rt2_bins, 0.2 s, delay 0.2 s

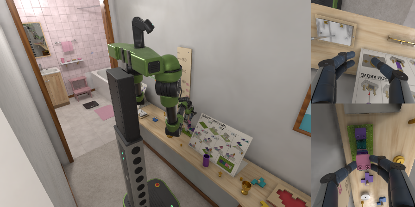R 486 72 980, -4 -2 -100, -98 -17 5, 26, tips 0 -21 144, 12 22 146, -12 22 146. L 261 738 1023, 0 0 -100, -25 97 0, 37, tips 0 28 146, 12 -27 147, -12 -27 146. Base. Camera -403 -953 1893, 42 77 -47, 86 -50 -5

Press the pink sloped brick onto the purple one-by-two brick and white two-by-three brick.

0 128 127 125 128 128 128 233 128 128 128 128 128 128 128 128 128 128 128 128 128 128 128 179 128 128 128 128 128 128 128 128 128 128 128 128
